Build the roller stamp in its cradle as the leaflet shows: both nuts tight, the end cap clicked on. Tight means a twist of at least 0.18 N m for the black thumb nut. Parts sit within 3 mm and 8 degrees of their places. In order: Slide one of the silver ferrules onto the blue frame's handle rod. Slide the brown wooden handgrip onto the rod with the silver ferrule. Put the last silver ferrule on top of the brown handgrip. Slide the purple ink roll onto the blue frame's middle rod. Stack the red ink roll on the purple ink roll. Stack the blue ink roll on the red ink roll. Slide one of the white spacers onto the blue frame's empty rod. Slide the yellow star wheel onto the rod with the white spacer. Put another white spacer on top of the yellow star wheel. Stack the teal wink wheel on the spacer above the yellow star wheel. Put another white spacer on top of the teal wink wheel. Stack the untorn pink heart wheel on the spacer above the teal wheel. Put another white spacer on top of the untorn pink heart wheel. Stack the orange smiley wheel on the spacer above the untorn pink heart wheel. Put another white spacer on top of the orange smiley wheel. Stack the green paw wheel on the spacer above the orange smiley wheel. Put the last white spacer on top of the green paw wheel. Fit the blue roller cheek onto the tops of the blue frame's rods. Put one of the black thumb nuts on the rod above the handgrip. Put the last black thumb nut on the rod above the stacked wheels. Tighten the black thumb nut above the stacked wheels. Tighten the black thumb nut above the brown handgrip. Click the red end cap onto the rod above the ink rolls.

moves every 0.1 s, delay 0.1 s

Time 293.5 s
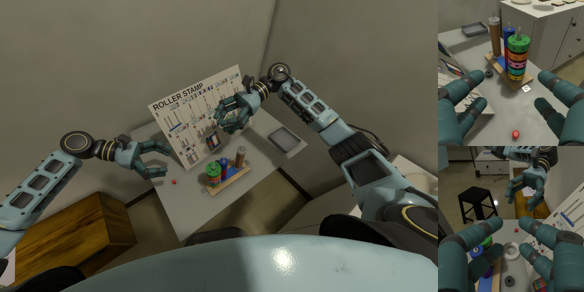C556 R499588333424535445442500581017t519484631i519516631m481517631r481483631e586583303 L453608313591541500500500400059t519538631i519462631m481462631r481537631e380590239 E491555

R483525438500481500500m500491498
R485522445500485500500e496513494
R488518456499489500500
R493511472499493500500m500491497
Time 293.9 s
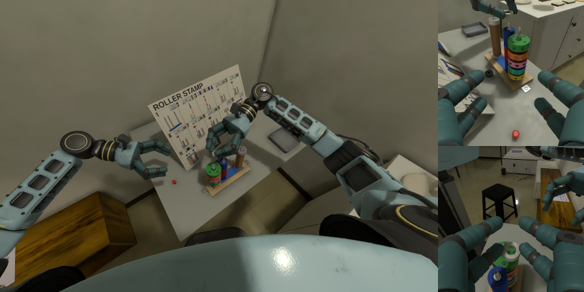C556 R494596312437535431426500567017t519484631i519516631m481517632r481483631e585589300 L453608313591541500500500400059t519538631i519462631m481462631r481537631e381590239 E491555

Rr500508498
hold
hold
hold
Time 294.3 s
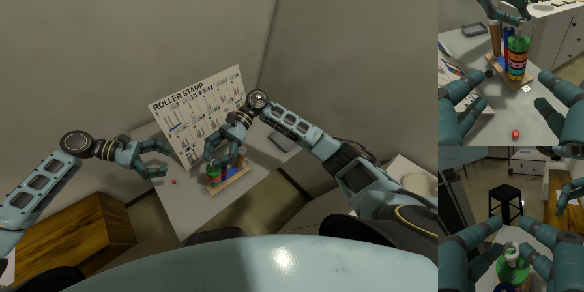C556 R493598307440534428423500564017t519484631i519516631m481517632r481483631e584590299 L453608313591541500500500400059t519538631i519462631m481462631r481537631e380590239 E491555

R500500499
R500504499m500491496
R499512500r500509497
R499520500
R500523500
